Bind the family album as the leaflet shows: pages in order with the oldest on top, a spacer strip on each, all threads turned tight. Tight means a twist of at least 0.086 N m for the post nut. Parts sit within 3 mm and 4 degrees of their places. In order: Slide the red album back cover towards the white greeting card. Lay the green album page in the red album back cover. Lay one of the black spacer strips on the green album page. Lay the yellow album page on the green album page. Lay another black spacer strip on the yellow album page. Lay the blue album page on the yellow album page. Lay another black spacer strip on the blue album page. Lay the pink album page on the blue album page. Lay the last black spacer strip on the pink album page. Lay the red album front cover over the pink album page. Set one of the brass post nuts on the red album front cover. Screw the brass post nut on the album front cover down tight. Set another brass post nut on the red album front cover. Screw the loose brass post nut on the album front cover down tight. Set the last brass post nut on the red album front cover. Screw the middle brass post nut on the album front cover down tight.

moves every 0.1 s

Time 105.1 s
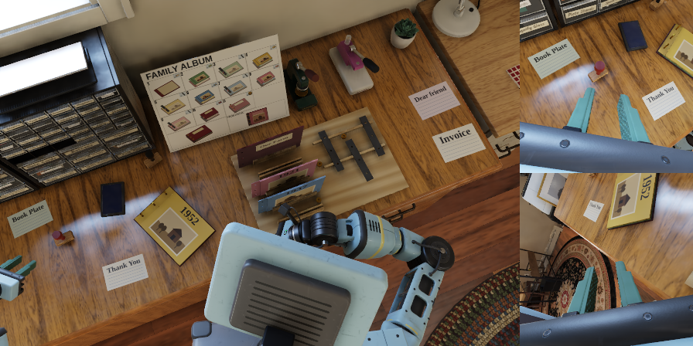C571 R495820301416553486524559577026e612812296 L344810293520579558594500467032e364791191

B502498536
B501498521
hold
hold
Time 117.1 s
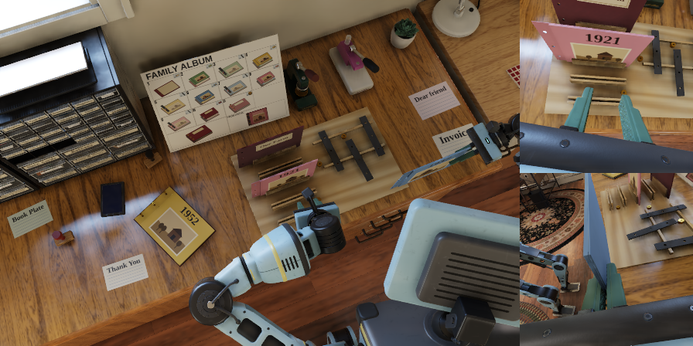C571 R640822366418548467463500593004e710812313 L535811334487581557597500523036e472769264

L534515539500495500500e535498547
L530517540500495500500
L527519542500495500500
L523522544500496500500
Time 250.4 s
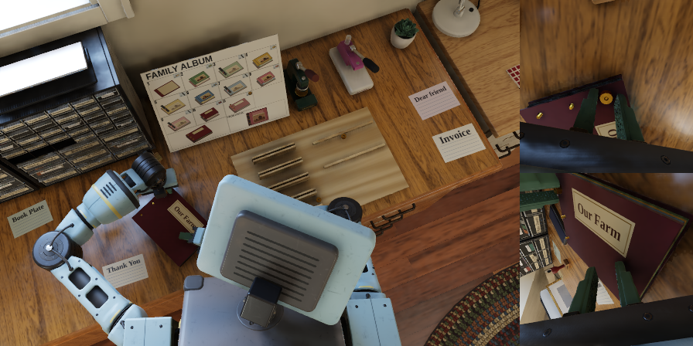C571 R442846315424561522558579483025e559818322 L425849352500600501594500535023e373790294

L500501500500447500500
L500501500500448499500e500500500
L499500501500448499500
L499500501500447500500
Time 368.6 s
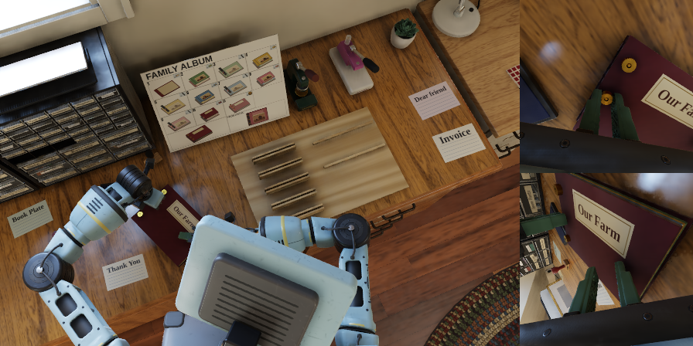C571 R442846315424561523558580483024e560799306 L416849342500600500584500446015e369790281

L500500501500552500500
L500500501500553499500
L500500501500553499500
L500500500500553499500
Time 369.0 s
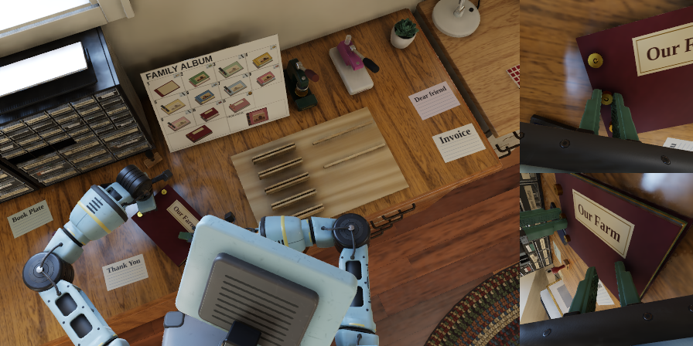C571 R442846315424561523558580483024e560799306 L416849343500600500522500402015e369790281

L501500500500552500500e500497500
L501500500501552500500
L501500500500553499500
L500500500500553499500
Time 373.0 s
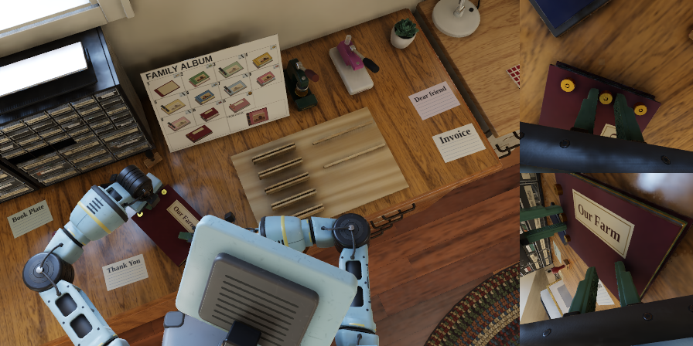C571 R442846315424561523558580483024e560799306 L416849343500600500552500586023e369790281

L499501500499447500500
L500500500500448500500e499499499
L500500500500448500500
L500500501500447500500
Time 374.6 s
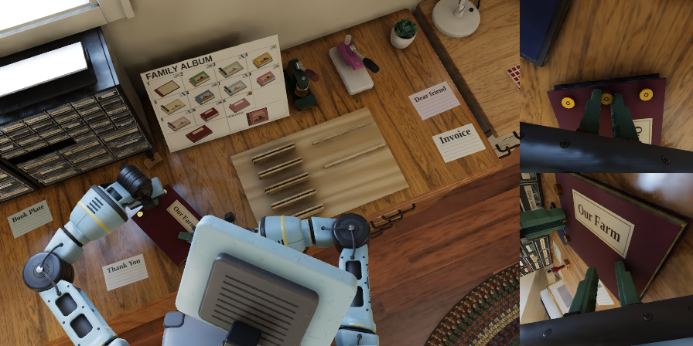C571 R442846315424561523558580483024e560799306 L416849342500600499594500535015e369790281

L500500501500543500500
L500500501501542499500
L500500501501542499500
L500500501500542500500
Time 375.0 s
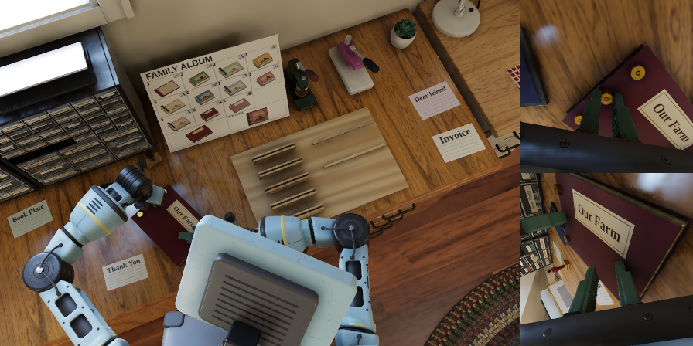C571 R442846315424561523558580483024e560799306 L416849342500600500596500473015e369790281

L500500501500542500500e500497500
L500500501500541499500
L500500501500542499500
L500500501500542500500
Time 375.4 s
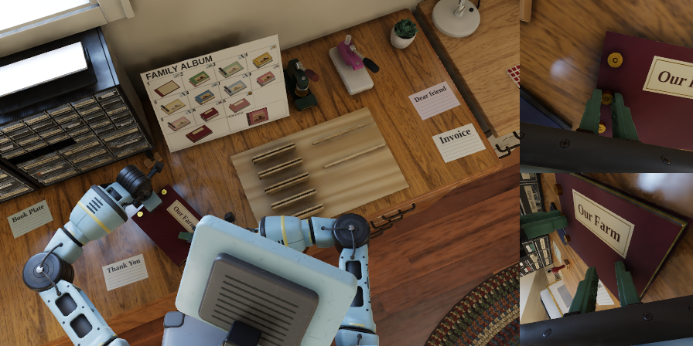C571 R442846315424561523558580483024e560799306 L416849343500600500562499422015e369790281

L500500501501542500500
L501500501501542499500
L501500500500542499500e499496499
L501500500500542500500
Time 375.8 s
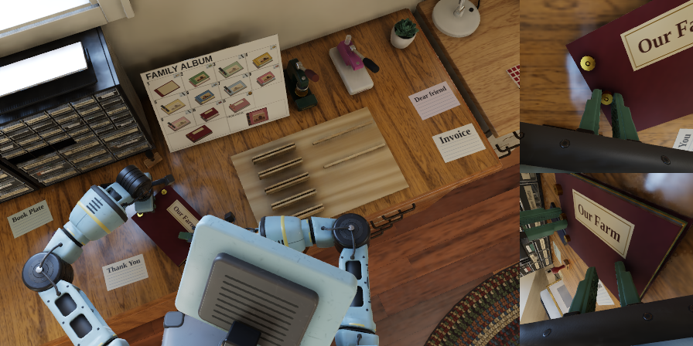C571 R442846315424561523558579483024e560799306 L416849343501600500506500400015e369789281

L500500500500542500500
L500500500500542500500
L499500500500542500500
L499500501500542500500
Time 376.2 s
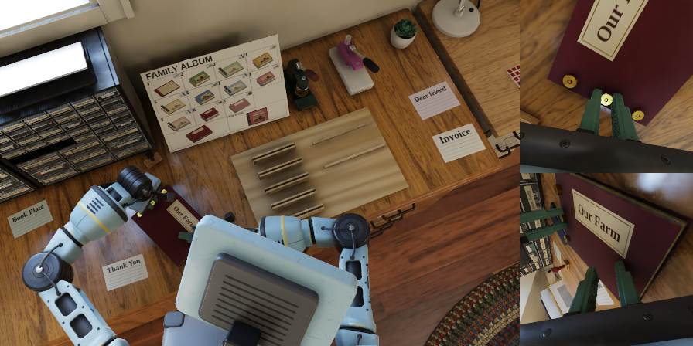C571 R442846315424561523558580483024e560799306 L416849342500600500446500416015e369789281

L499500501500542500500
L500500501500542500500
L500500500500542500500e501497502
L500500500500542500500
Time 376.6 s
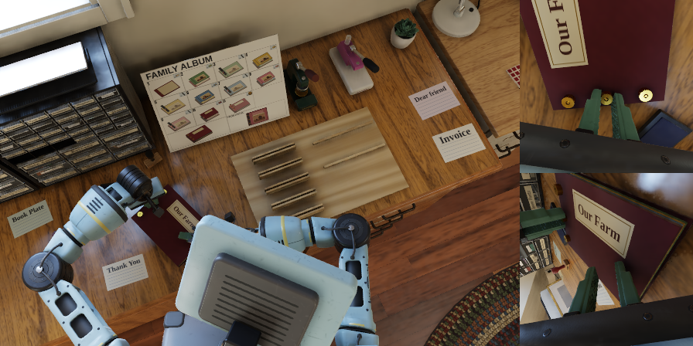C571 R442846315424561523558580483024e560799306 L416849343500600500407500462016e369789281

L500500500500542500500
L500500501500542500500
L500500501500542500500
L500501500500542500500
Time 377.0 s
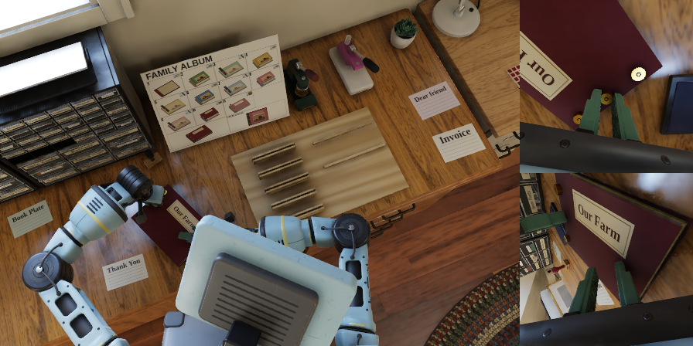C571 R442846315424561523558580483024e560799306 L416849343500600500403500523015e369789281

L500501500500539500500e500497500
L500501500500525500500
hold
hold
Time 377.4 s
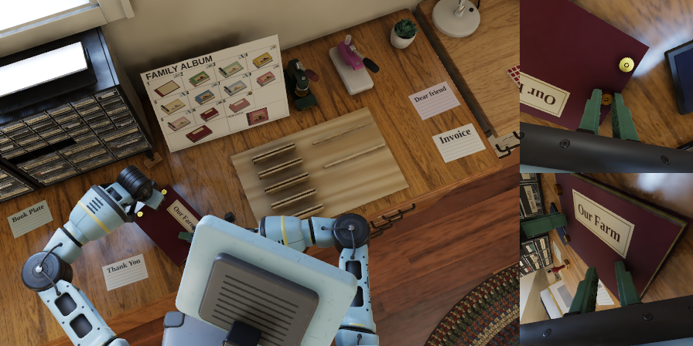C571 R442846315424561523558580483024e560799306 L416849342500600500414500551015e369788281

hold
L500501501499480499510
L500501501499460499508
L500501500500452500500
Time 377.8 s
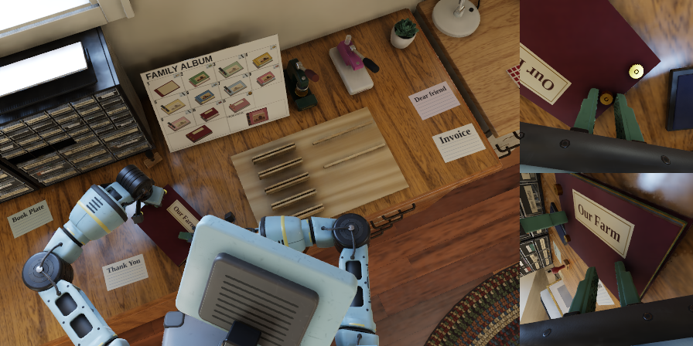C571 R442846315424561523558580483024e560799306 L416849343501600500401501516023e369789281

L500500500500451501500
L500500501500451500500e500499500
L500500501500451500500
L499501501500451500500
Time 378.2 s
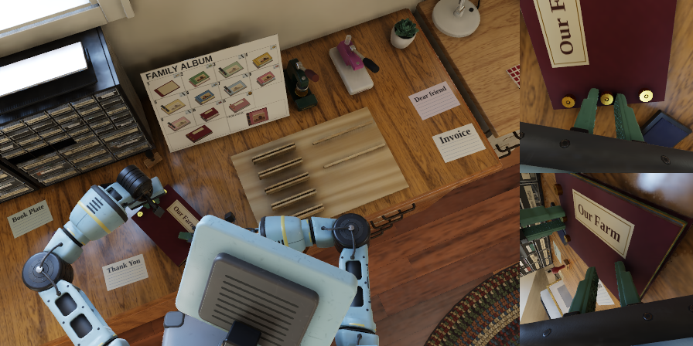C571 R442846315424561523558580483024e560799306 L416849343500600500411501454023e369789281

L500501500499451500500
L500501500499451500500e500498500
L500501501500452500500
L500500501500452500500
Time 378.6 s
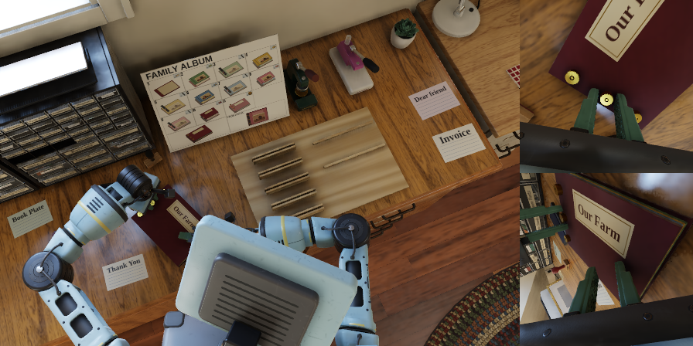C571 R442846315424561523558580483024e560799306 L416849343501600500472500404023e369789281

L500500500500457500494
L499501500500488500500
L499501501500522500494
L500500501500539500500
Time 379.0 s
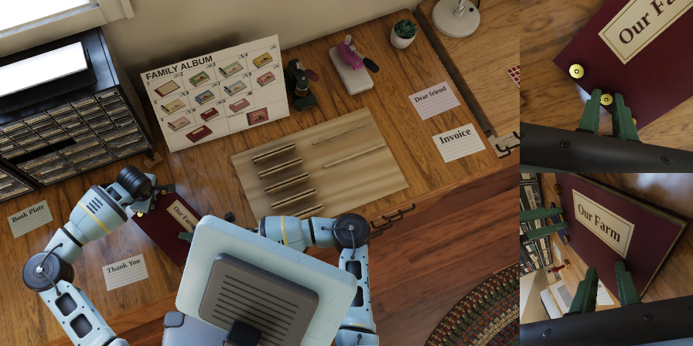C571 R442846315424561523558580483024e560799306 L416849343501600500475500403016e369790281

L500500501500543500494
L500500501500543500500e500497500
L500500501500542500500
L500500501500542500500
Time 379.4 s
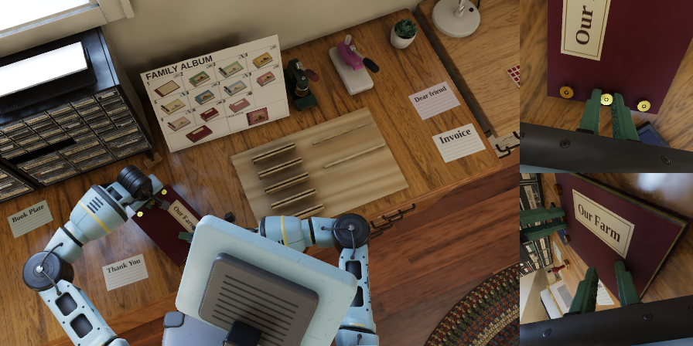C571 R442846315424561523558580483024e560799306 L416849343500600500423500436015e369789281

L500501500500542500500
L500501500500542499500
L500501500500542499500
L500501501500542500500e500497500
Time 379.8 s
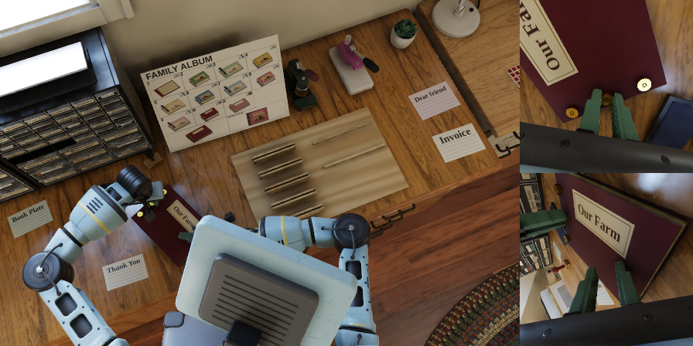C571 R442846315424561523558580483024e560799306 L416849343501600500400501493015e369790281

L500500501500542500500
L500500501500542500500
L500500500500539500500
L500500500500524500500
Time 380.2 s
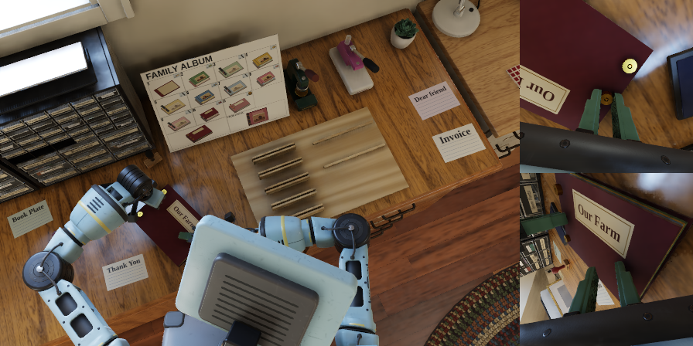C571 R442846315424561523558580483024e560799306 L416849343500600500413500548015e369789281

L500501500500509499500
hold
L500501501500500500500
L500501501500500500513
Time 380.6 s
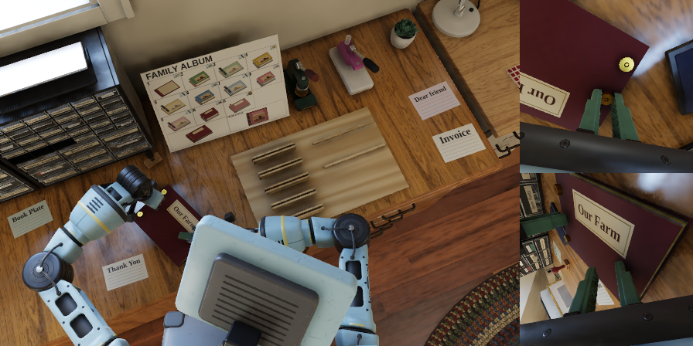C571 R442846315424561523558580483024e560799306 L416849343500600500414500551015e369789281

hold
hold
L500500500
L500500500500497500500
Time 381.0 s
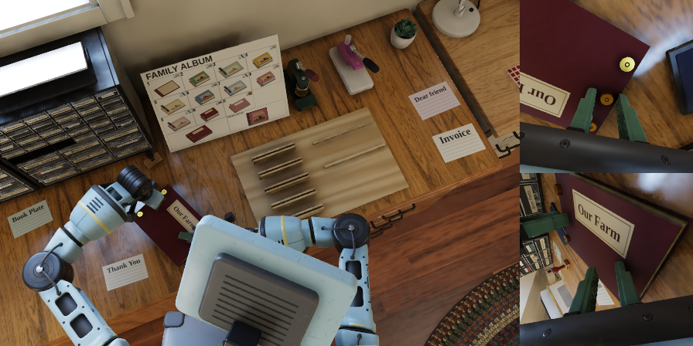C571 R442846315424561523558580483024e560799306 L416849343501600500414501551028e369789281

L500500500500481500500
L500500501500465500500
L499501501500457500500e500499500
L499501501500455500500
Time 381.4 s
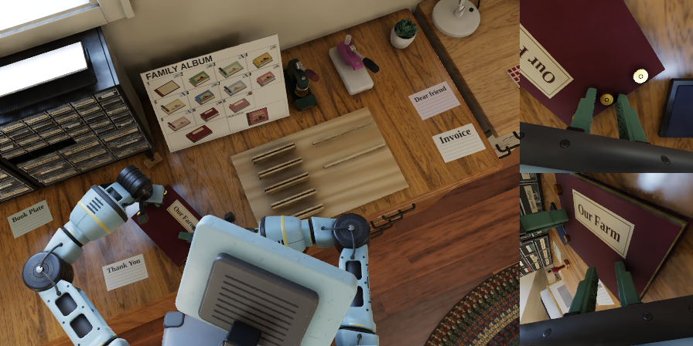C571 R442846315424561523558580483024e560799306 L416849343501600500400501503028e369789281

L500500500499456500500
L500500500499456500500
L500500501500455500500e499498499
L500501500500455500500
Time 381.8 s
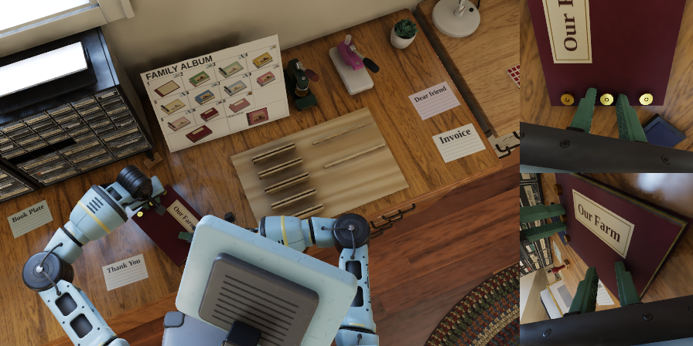C571 R442846315424561523558580483024e560799306 L416849343501600500420501440028e369789281

L500501500500456500500
L500500500500457500500
L500494501500466500500
L500489501499476500500
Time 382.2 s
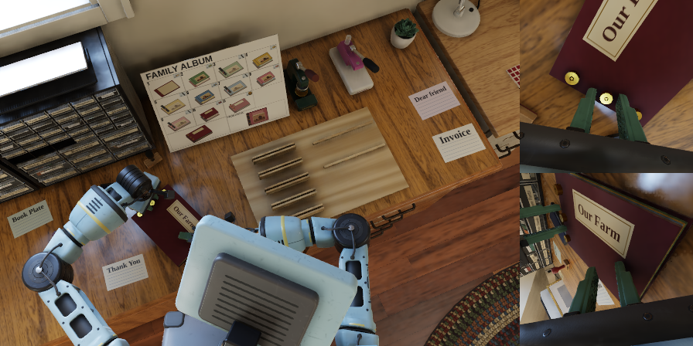C571 R442846315424561523558580483024e560799306 L416848343501600500463500407028e369789281

L503489504499480500500
L507492508500481500500
L512496512500482500500e511495510
L514499515500482500500
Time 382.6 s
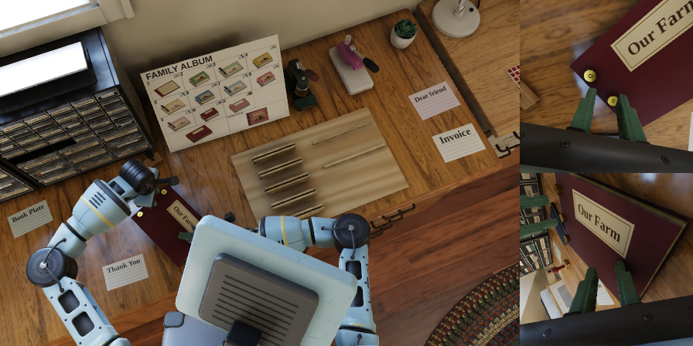C571 R442846315424561523558580483024e560799306 L420845346501600500491500400028e372788284

L515502516500481501500
L513504515500481500500
L509508510500482500500
L504510505500482500500
